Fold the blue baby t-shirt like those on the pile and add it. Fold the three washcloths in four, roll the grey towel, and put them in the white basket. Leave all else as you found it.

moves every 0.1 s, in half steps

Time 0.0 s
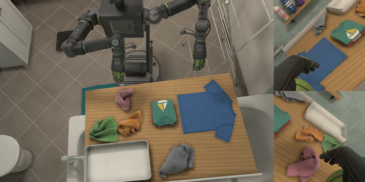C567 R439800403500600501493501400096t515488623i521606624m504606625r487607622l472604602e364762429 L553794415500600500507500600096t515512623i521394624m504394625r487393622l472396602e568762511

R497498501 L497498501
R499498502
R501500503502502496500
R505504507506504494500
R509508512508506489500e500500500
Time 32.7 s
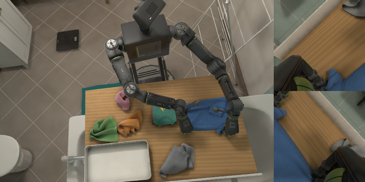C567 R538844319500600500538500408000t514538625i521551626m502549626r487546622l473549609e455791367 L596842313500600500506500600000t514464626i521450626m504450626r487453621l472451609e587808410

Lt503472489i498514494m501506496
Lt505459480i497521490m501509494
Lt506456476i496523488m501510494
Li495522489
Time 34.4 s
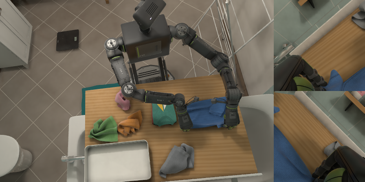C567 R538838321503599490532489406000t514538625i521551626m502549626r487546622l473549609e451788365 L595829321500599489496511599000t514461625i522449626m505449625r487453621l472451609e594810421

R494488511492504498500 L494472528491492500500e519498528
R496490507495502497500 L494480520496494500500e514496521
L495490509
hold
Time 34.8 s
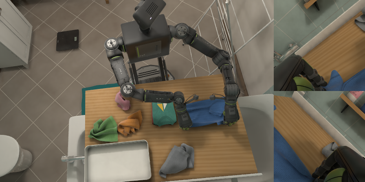C567 R537836322505599486530485406000t514538625i521551626m502549626r487546622l473549609e450788365 L594825324501599485492515599000t513461625i522449626m505449625r487453621l472451609e597810425

L497498501500500500500
hold
L499496502
hold
R497498505496502500500 L496494512500498500500
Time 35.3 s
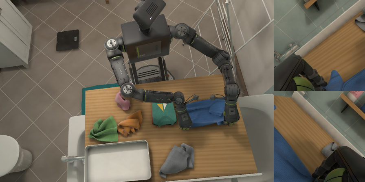C567 R537836322505599486530485406000t514538625i521551626m502549626r487546622l473549609e450788365 L594825324501599485492515599000t513461625i522449626m505449625r487453621l472451609e597810425

R496498512492502498500 L493492526502496501500
R497498514492502498500 L493492535503496499500
R495498513492502498500 L492490536503496499500
R495500513492502498500 L493492535502496501500
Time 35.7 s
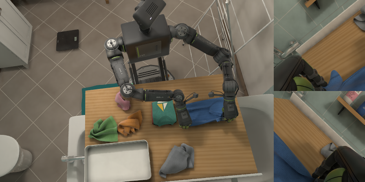C567 R537836324506598481529480406000t514538625i521551626m502549626r487546622l473549609e449788365 L593824330502599487489514598000t513461625i522449626m505449625r487453621l472451609e600810430

R493500512493502496500 L493496535504496502500
R495500513493502496500e497516501 L491498534504496500500
R495502513492502498500e501524503 L491502534503496499500
R496502512490502497500 L493506535502496501500
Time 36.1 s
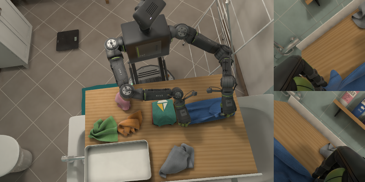C567 R536837326507596475527474407000t514538625i521551626m502549626r487546622l473549609e448791365 L592824338502599489485511598000t513461625i522449626m505449625r487453621l472451609e602810435

R496502512490502497500 L493510535502496501500
R496504512492500498500 L493512535502496501500
R496504512492500498500e503522504 L491514534502496501500
R496504512492502498500e502526505 L492514532503496499500
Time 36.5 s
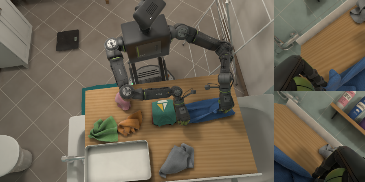C567 R536838328509594468525467409000t514538625i521551626m502549626r487546622l473549609e447794365 L590828345501599490482510598000t513461625i522449626m505449625r487453621l472451609e604810442

R496506512494504499500e503524506 L493518530503496499500
R496506512 L494522528502496501500
R496506512496502498500 L494524528502494501500
R497506510494502499500 L492524527
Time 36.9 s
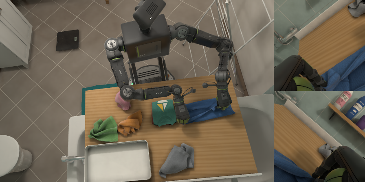C567 R536839331509593465523463410000t514538625i521551626m502549626r487546622l473549609e448798366 L589833351502600491479509597000t513461625i522449626m505449625r487453621l472451609e606810449

R497508510496502500500 L492524527503496499500
R498504508498502499500 L494516520
hold
R497498501
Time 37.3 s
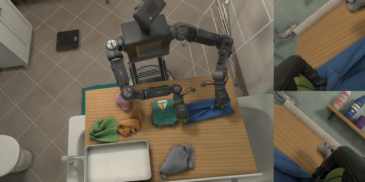C567 R536841332509592462522461410000t514538625i521551626m502549626r487546622l473549609e448799366 L588837355502600493477508597000t513461625i522449626m505449625r487453621l472451609e606809453

L497496501
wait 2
L499496502
L500496500
hold
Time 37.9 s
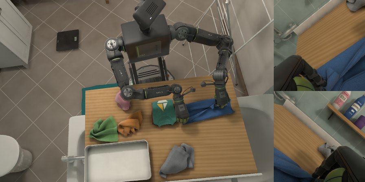C567 R536841332509592462522461410000t514538625i521551626m502549626r487546622l473549609e448799366 L589837355502600493477508597000t513461625i522449626m505449625r487453621l472451609e606809452

hold
L499498502
hold
R497498501498500499500 L499498497
R497500501 L499500493498500499500
R497502501496500500500 L500502491
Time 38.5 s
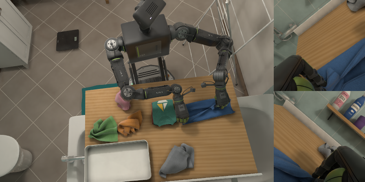C567 R536841331510592461522460411000t514538625i521551626m502549626r487546622l473549609e448799366 L589837354502600492477508597000t513461625i522449626m505449625r487453621l472451609e606810452

Re504514505 L500502491
R497500501496500498500 L499500490497500501500
Re500518504 L499502490
R497500501496500498500 L500502491
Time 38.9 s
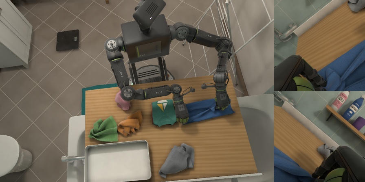C567 R536841331510591459521458412000t514538625i521551626m502549626r487546622l473549609e448802367 L589838351502600491477509597000t513461625i522449626m505449625r487453621l472451609e605811450

R497500501496500500500 L500502491498500499500
L498500495
hold
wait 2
R497498505
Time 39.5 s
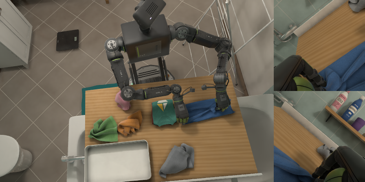C567 R536842331510590458521456413000t514538625i521551626m502549626r487546622l473549609e448803367 L590838350502600490477510597000t513461625i522449626m505449625r487453621l472451609e605812449

R496496507502500501500t505533483i498482492m502493495r500505501l498504501 L497496505t506466483i497518492m500506496r500496501l499496501
R496496507t502509496i500502499m501509500r499518502l497514502 Lt503491495i499498498m499491499r499485502l498486502
R497496505503500499500t501484500i500521500m500524500r499525501l499526501 L497496505t501517500i500481501m499478501r499475501l500474501
R497496505t501476500i500526499m501525499r500523499l501523499 L496496507t501525500i499477500m499481500r500474500l501479500
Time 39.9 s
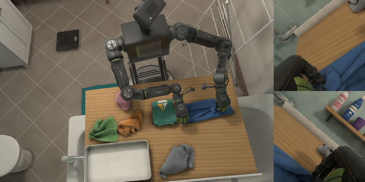C567 R535841332510591459521458412003t515539623i522556626m503559626r486562623l470562611e448803367 L589838351502600490477510597003t514460623i522444626m504439625r486439623l470437611e605812450

R496496507502500501500t500474501i499523499m501519499r501513498l502513498 L496496507t501528501i499480499m500484500r501485499
R496496507502500501500t500488500i499510499m501508499r501507499l502507498 L497496505t501513500i499488499m500492500r501493499l501493498
R498494508i499502500l501505499 L499496506t500503499i500496499l501495499
R498496508503500499500 L499496506t500498500
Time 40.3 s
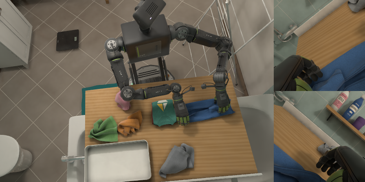C567 R535841333509591460522459411046t515517624i521577625m504577625r487576622l473578609e448803367 L589838352502600490477510597047t515485624i521423625m504423625r487423622l472422609e605811451

R498496508t500499500r500501500 L497496505
R496496507502500501500 L497496505
R497494505504500502500t500501500 L497492505
R497480505506498501500 L497480505
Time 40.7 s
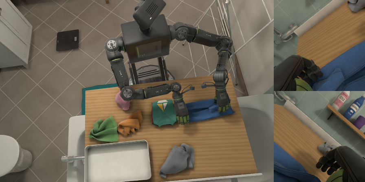C567 R535841335509592462522461411046t515516624i521577625m504577625r487577622l473580609e448803367 L589838353502600490477510597045t515483624i521423625m504423626r487423622l472420609e606810452

R496466507508498502500 L497468505503502499500
R496460507508498502500 L497464505504504500500
R498460508508496502500 L500464504504504500500
R498462508510496503500 L500464504
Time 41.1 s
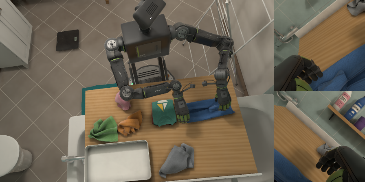C567 R535833336508594468525467409045t515517624i521577625m504577625r487577622l473580609e447799366 L589831354502600493479507597045t515483624i521423625m504423626r487423622l472420609e606808450

R498462508510496503500 L500464504502504501500
R498460508510498503500e505470496 L500462504504504502500
R496462507508498502500e503466495 L499466506504502500500
R498476504504498500500e502474496 L496478503
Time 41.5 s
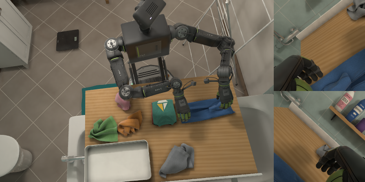C567 R535826338507597475527474407045t515517624i521577625m504577625r487577622l473580609e447793365 L590824355501600495481505598045t515483624i521423625m504423626r487423622l472420609e607806448

hold
R497498501
hold
R492496502t500494500i500506500m500506500r500506500l500506500 L496496503500502500500t500499500m500501500r500502500l500503500
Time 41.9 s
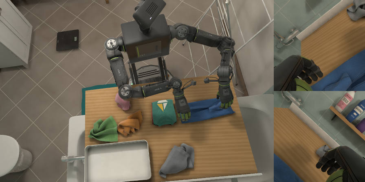C567 R535824338507597476527475407045t515517624i521577625m504578625r487577622l473580609e447792364 L589823355501600495481505598045t515483624i521423625m504423626r487423622l472421609e607805447

R464488503502498501500t500492500i500507500m500507500r500508500l500505500 L488494498500510500500t500492499i500503500m500502499
R435482503504498502500 L476492494500520500500t500498500i500502500m500503500l500502500
R419478502504498500500l500503500 L468492492501522498500t501490499i499505500m500503500
R418478504506496501500 L471490491503522499500t500502500i500500501m500501500
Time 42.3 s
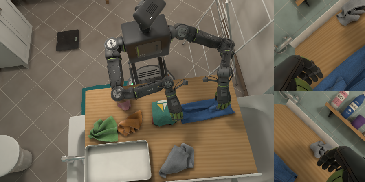C567 R521821338507597479529478407060t515509624i521584625m504584625r487585622l472586609e436792362 L585822353501600496495504600034t515476624i521427625m504426625r487424622l472423609e606806445

R420478505505496503500e427490492 L473492492503524499500
R423478504505496503500e429486496 L473492492500524500500i500499500
R423478504e429488500 L474492493500522500500
R422478506504498502500 L473490492502522501500
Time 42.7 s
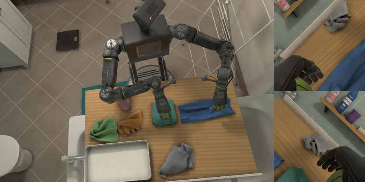C567 R504816339506598482532481407060t515509624i521584625m504584625r487585622l472587609e420790361 L579820351500600497513503599039t515480624i521426625m504426625r487424622l472423609e605807441

R420478505505496503500 L470492493502522501500
R421478503506496501500 L470492493501522498500
R421478503506498501500 L473492492501522498500
R420478505505498503500 L473492492502522501500
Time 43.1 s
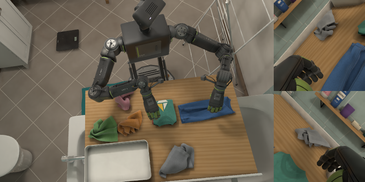C567 R487812340505599486534485407060t515509624i521584625m504584625r487585622l472587609e403788364 L573819349500600499530501596039t515480624i521426625m504426625r487424622l472423609e603807435

R420478505505496503500e422486526 L473492492502524501500
R423480504504496502500 L473492492501524498500
R425480505504498502500 L471492496501522498500
R427482504506498501500 L469494499502522501500
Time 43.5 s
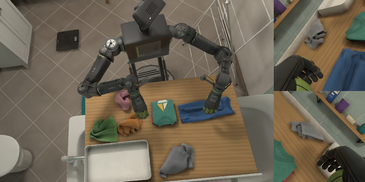C567 R470808341504599490537489408060t515509624i521584625m504584625r487585622l472587609e387786370 L567818347500600500546500589039t515480624i521426625m504426625r487424622l472423609e600807430

R435486506506498501500 L464498503500526500500
R443490505504498502500 L461502509500528500500
R447492506504498502500 L459504512500528500500
R451494507505500503500 L458504514500530500500
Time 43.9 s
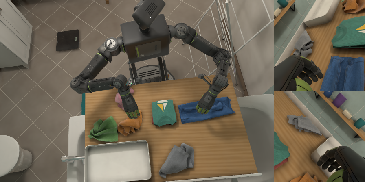C567 R457806342503600493538492408060t515509624i521584625m504584625r487585622l472587609e375785378 L559819349500600500564500577039t515480624i521426625m504426625r487424622l472423609e598808426

R453494507 L456504515500530500500
R453494507504500502500 L457504516500528500500
R451494507504500502500 L457506516500530500500
R451494507504498502500 L456506515499530502500
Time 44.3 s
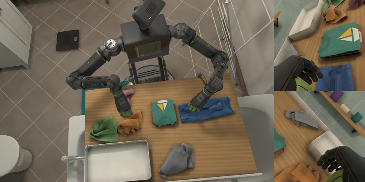C567 R447805343502600496538495408060t515509624i521584625m504584625r487585622l472587609e367784385 L549821352500600500580500560039t515480624i521426625m504426625r487424622l472423609e596810423

R453494507505498503500 L456504515499530502500
R453494507 L457504516500530500500
R453496507504500502500 L460506515500528500500
R456494506504500502500 L460506515500526500500
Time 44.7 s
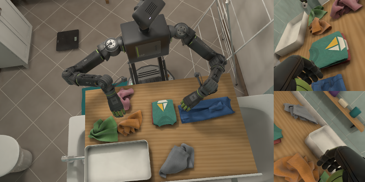C567 R436805344500600499539499408060t515509624i521584625m504584625r487585622l472587609e361783394 L540822355500600500591500541039t515480624i521426625m504426625r487424622l472423609e592812419

R472494505 L476502510500518500500
L493498505
hold
hold
